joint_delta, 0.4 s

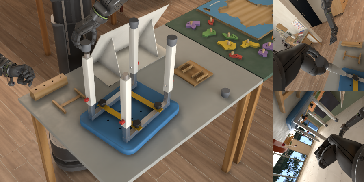R joints 26 68 -89 101 -124 -57 94, 413 -231 179, 99 14 -3, -12 96 27, 0, tips 18 37 67, 15 40 105, 5 37 63, -8 34 56, -18 33 50. L joints 108 27 -105 86 -46 57 131, 510 4 411, -2 0 -100, 9 100 0, 35, tips 13 -16 104, 18 -63 105, 4 -63 105, -11 -57 102, -23 -58 92. Torso joints 791. Base. Camera 1681 -83 1203, -73 17 -66, 22 98 1

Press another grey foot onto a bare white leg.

Rt499500501i500500500m500500500r500500500l501500500 L492503495507494489498485t502482496i499512498m500507498r500500500l500500500 B500500500
